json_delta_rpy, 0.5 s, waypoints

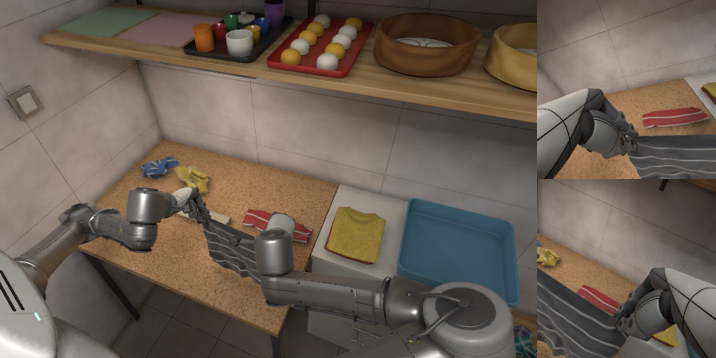R 546 -122 1073, 14 25 -96, 99 6 16, 0, tips 17 40 135, 27 52 135, 9 52 136, -11 46 60. L 545 94 1073, 15 -26 -95, -94 -35 -5, 0, tips 17 -43 136, 27 -53 135, 7 -51 135, -11 -46 61. Base. Camera 83 -368 1806, 64 33 -69, 41 -91 -5

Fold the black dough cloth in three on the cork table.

{"right": {"position": {"x": 6.6, "y": 0.2, "z": -4.9}, "rotation": {"roll": 0.2, "pitch": 2.1, "yaw": -0.5}, "thumb": {"thumb_x": 2.9, "thumb_y": 21.7, "thumb_z": -7.6}, "index": {"index_x": -3.7, "index_y": -9.6, "index_z": -3.5}, "middle": {"middle_x": -2.7, "middle_y": -10.0, "middle_z": -5.2}, "ring": {"ring_x": 0.0, "ring_y": -0.9, "ring_z": 0.6}}, "left": {"position": {"x": 6.3, "y": 0.5, "z": -5.9}, "rotation": {"roll": 1.5, "pitch": -0.6, "yaw": -0.5}, "thumb": {"thumb_x": 2.0, "thumb_y": -12.3, "thumb_z": -3.9}, "index": {"index_x": -2.4, "index_y": 6.3, "index_z": -2.1}, "middle": {"middle_x": -0.6, "middle_y": 4.4, "middle_z": -2.2}, "ring": {"ring_x": -0.1, "ring_y": -0.5, "ring_z": -0.7}}, "base": {"forward": 0.1, "left": 0.0, "turn_left": 0.0}}
